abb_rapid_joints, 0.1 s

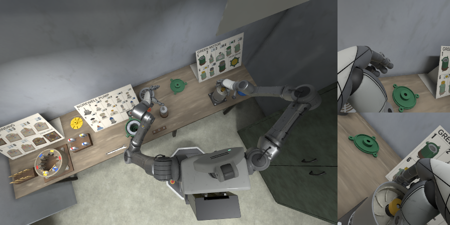R joints 100 65 -138 107 -11 -4 117, 612 -229 172, -1 1 -100, 77 63 0, 96, tips 9 -6 134, 25 106 137, 7 105 135, -12 102 132. L joints 10 36 1 139 47 -77 71, 555 239 291, 19 -74 -64, -97 -26 0, 104, tips 8 15 130, 25 -117 132, 7 -117 133, -12 -118 128. Torso joints 813. Base. Camera 97 202 1436, 28 -1 -96, -7 -100 -1
T_ROB_R: MoveAbsJ [100.1,65.4,-138.4,107.2,-11.3,-4.4,117.1], vmax, fine, tool0;
T_ROB_R: g_MoveTo 95.7;
T_ROB_R: Set_thumb [9.2,-6.4,134.1];
T_ROB_R: Set_index [25.1,106.4,136.7];
T_ROB_R: Set_middle [6.8,104.6,135.5];
T_ROB_R: Set_ring [-11.8,101.6,131.5];
T_ROB_L: MoveAbsJ [9.8,36.0,1.1,138.6,46.7,-76.8,70.7], vmax, fine, tool0;
T_ROB_L: g_MoveTo 103.7;
T_ROB_L: Set_thumb [8.2,14.8,130.4];
T_ROB_L: Set_index [25.3,-117.3,131.7];
T_ROB_L: Set_middle [6.8,-117.3,132.7];
T_ROB_L: Set_ring [-11.7,-117.9,128.4];
Set_torso [812.6];
Set_base [0.0,0.0,0.0];

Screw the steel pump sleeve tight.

T_ROB_R: MoveAbsJ [104.4,60.7,-142.1,118.7,11.8,-32.3,123.4], vmax, fine, tool0;
T_ROB_R: g_MoveTo 80.7;
T_ROB_R: Set_thumb [7.7,12.5,137.1];
T_ROB_R: Set_index [24.2,98.9,138.4];
T_ROB_R: Set_middle [6.6,94.6,135.4];
T_ROB_R: Set_ring [-11.6,99.5,131.6];
T_ROB_L: MoveAbsJ [10.0,36.1,1.2,138.6,46.8,-77.0,70.9], vmax, fine, tool0;
T_ROB_L: Set_thumb [8.3,15.2,129.7];
T_ROB_L: Set_index [25.3,-117.6,131.6];
T_ROB_L: Set_ring [-11.7,-117.3,128.9];
Set_torso [811.0];
